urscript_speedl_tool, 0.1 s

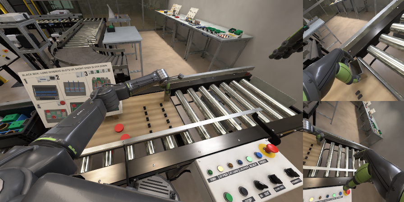R 355 125 243, 0 100 0, 18 0 98, 96, tips 15 -12 123, 21 106 124, 4 106 125, -13 107 122, -28 104 102. L 114 490 558, 20 98 -1, -8 1 -100, 35, tips 15 -12 124, 15 -81 125, 7 -44 67, -10 -40 60, -21 -39 54. Base. Head 10 47. Camera 560, 0 73 68, 100 0 0

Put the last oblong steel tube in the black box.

speedl(in_tool([0.000, 0.000, 0.000, 0.00, 0.00, 0.00]), a=5) # right
rq_move(0) # right
set_thumb([0.000, 0.000, 0.000]) # right
set_index([0.000, 0.000, 0.000]) # right
set_middle([0.000, 0.000, 0.000]) # right
set_ring([0.000, 0.000, 0.000]) # right
set_little([0.000, 0.000, 0.000]) # right
speedl(in_tool([0.004, -0.001, -0.019, 0.00, 0.00, 0.00]), a=5) # left
rq_move(201) # left
set_thumb([0.000, 0.000, 0.000]) # left
set_index([0.000, 0.000, 0.000]) # left
set_middle([0.000, 0.000, 0.000]) # left
set_ring([0.000, 0.000, 0.000]) # left
set_little([0.000, 0.000, 0.000]) # left
set_base([0.000, 0.000, 0.00])
set_head([0.00, 0.00])
